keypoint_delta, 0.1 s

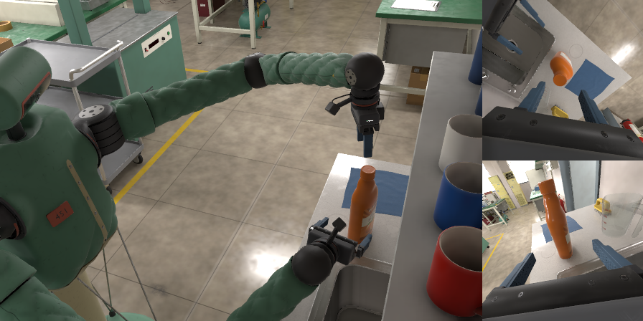R 215 854 804, 54 32 78, 82 0 -57, 110. L 275 676 938, 9 100 -2, 0 2 100, 65. Camera 1006, -4 60 80, 100 7 0

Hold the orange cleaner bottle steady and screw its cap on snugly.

R500500500500500501500500500 L499500500500501500501501500
